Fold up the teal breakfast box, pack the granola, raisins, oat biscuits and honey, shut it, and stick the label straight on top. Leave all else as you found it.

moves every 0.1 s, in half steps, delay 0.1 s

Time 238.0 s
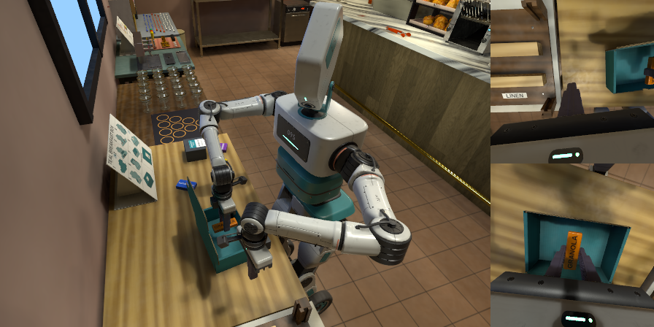C539 R482733430500600500541500409033e467645501 L507706363500600500459500591000e580636345

R498580501
R501572502
R502554499498498501511
R499528498
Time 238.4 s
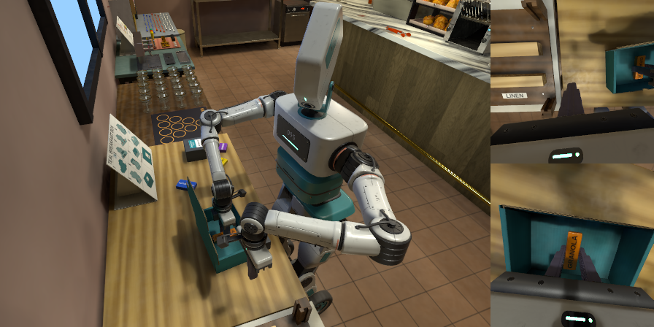C539 R481749430500600500541500409033e468654499 L507706363500600500459500591000e580636345

R500508500500500500500
hold
hold
hold
R498474501
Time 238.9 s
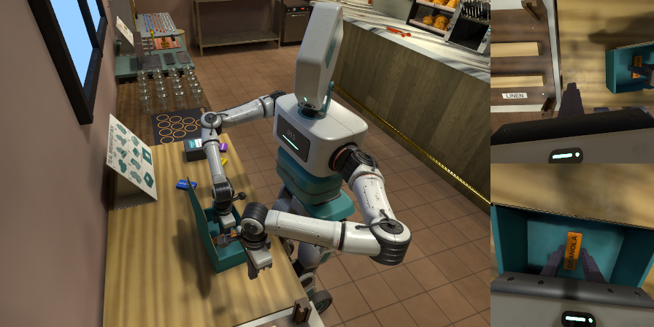C539 R481751430500600500541500409044e468657499 L507706363500600500459500591000e580636345

R498444501
R500416500e493448508
R500402504500502500500e494438516
R499412531500512500500
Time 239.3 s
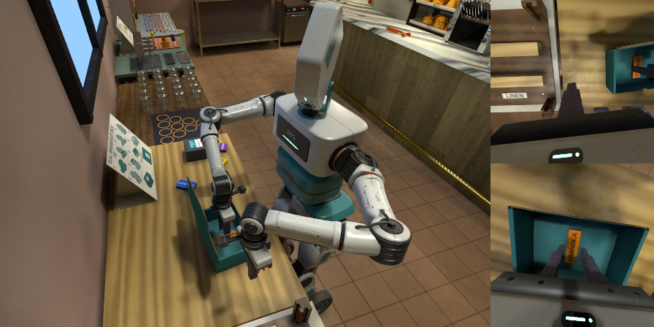C539 R481740430500600500541500409044e467650500 L507706363500600500459500591000e580636345

R496434562502524499503
R493462580502532499500
R494488591502536499504
R494500596500538500500
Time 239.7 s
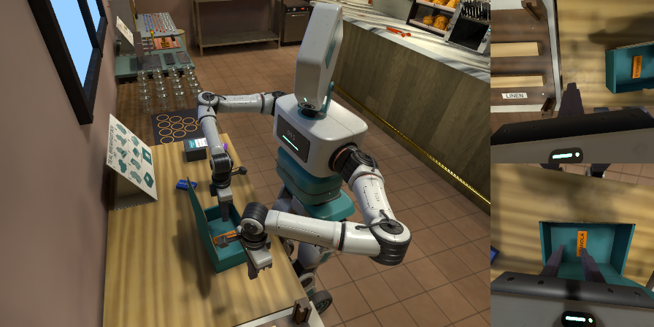C539 R480725441500600500526500403044e464640512 L507706363500600500459500591000e580637345

R494500596500538500505
R492500596502538499500
R492502596502538499500e507492594
R493502594502538499500
